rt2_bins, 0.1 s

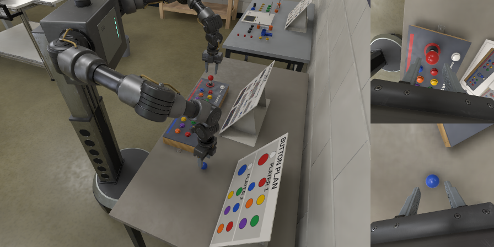R 566 -329 61, 0 0 -100, 54 84 0, 52. L 590 260 156, 0 0 -100, 96 -30 0, 46. Base. Camera 540 -949 907, -7 71 -70, 100 8 -1

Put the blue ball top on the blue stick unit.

0 128 128 124 128 128 128 134 128 128 128 128 128 128 148 128 128 128
